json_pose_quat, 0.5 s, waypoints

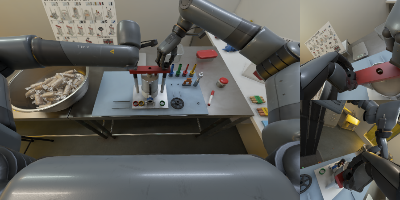R 572 -87 273, -1 0 -100, -50 87 0, 31, tips 17 21 124, 26 70 125, 6 67 125, -13 40 67. L 572 80 273, -1 -1 -100, -94 -33 1, 31, tips 17 -20 124, 25 -66 125, 6 -67 125, -13 -40 66. Base. Head 0 58. Camera 122 0 652, 52 0 -85, -1 -100 0
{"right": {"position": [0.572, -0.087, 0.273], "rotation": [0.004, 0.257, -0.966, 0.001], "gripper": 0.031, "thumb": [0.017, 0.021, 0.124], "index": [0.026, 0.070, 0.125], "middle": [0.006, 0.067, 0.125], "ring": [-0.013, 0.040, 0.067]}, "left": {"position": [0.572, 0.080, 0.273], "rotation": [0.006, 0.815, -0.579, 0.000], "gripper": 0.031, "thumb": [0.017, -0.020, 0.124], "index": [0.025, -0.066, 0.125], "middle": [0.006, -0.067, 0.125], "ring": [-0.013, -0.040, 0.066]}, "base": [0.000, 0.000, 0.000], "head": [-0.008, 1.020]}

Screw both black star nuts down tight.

{"right": {"position": [0.570, -0.088, 0.273], "rotation": [0.006, -0.248, -0.969, 0.004], "gripper": 0.013, "thumb": [0.019, 0.041, 0.120], "index": [0.025, 0.058, 0.123], "middle": [0.006, 0.058, 0.122], "ring": [-0.013, 0.040, 0.062]}, "left": {"position": [0.569, 0.081, 0.273], "rotation": [0.006, 0.431, -0.902, -0.002], "gripper": 0.013, "thumb": [0.018, -0.040, 0.119], "index": [0.024, -0.057, 0.122], "middle": [0.006, -0.063, 0.122], "ring": [-0.013, -0.040, 0.061]}}
